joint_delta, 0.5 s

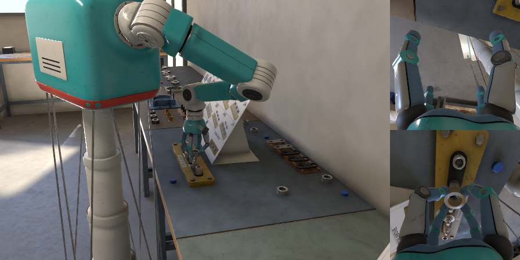R joints 49 42 -88 117 50 -76 -25, 279 -162 87, -1 0 -100, -43 90 0, 29, tips 0 -22 123, 21 0 122, 0 21 122, -21 0 123. L joints 53 59 -68 129 -110 86 19, 323 227 222, -1 0 -100, 50 -87 -1, 126, tips 0 73 123, 73 0 123, 0 -73 123, -73 0 123. Torso joints 669. Base. Camera -523 -1038 597, 64 69 -34, 74 -68 -1

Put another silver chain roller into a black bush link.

R480484487457478526486485t500515492i478500488m500478488r523500488
